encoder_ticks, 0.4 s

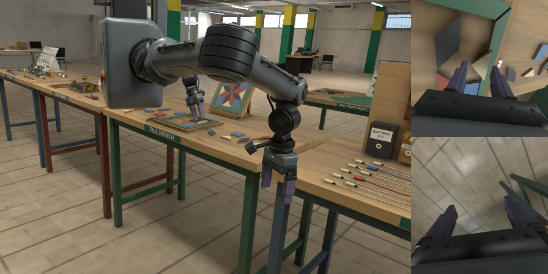R joints -24 100 8 122 -71 0 125, 332 -450 55, 0 0 -100, 0 100 0, 94. L joints 106 84 -121 105 -59 15 -44, 423 426 49, 17 -37 -92, 38 -83 40, 45. Torso joints 404. Base. Camera -165 -1126 460, 36 88 -30, 93 -36 5
1773,3190,2142,3436,1238,2043,3469,94,3253,3009,677,3245,1382,2213,1552,45,404,0,0,2048

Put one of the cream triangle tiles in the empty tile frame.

1772,3191,2142,3436,1238,2044,3469,94,3229,2989,668,3232,1416,2218,1546,45,404,0,0,2048
